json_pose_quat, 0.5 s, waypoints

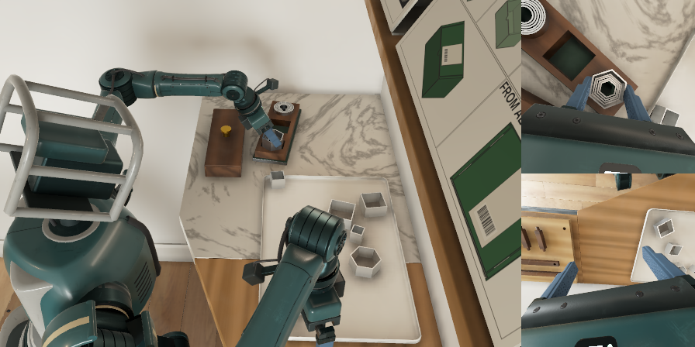R 370 -300 247, 0 0 -100, 0 100 0, 110. L 534 427 60, 50 1 -87, 5 -100 1, 53. Base. Camera 162 -763 986, 21 73 -65, 96 -27 0
{"right": {"position": [0.370, -0.300, 0.247], "rotation": [0.000, 0.000, 1.000, 0.000], "gripper": 0.110}, "left": {"position": [0.534, 0.427, 0.060], "rotation": [0.001, 0.965, 0.024, 0.259], "gripper": 0.053}, "base": [0.000, 0.000, 0.000]}

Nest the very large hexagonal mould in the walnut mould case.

{"left": {"position": [0.534, 0.427, 0.048], "gripper": 0.045}}
